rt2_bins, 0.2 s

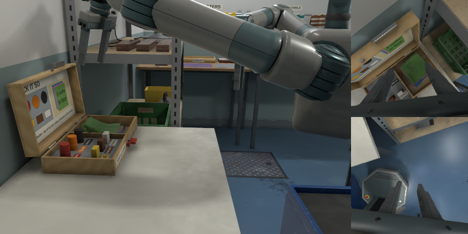R 395 -246 158, 0 0 -100, 1 -100 0, 40. L 798 210 288, 29 0 -96, -5 -100 -2, 80. Base. Camera 47 1009 426, 44 -84 -31, -88 -47 1

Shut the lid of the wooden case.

0 128 128 128 128 128 128 175 143 135 135 128 120 152 88 128 128 128
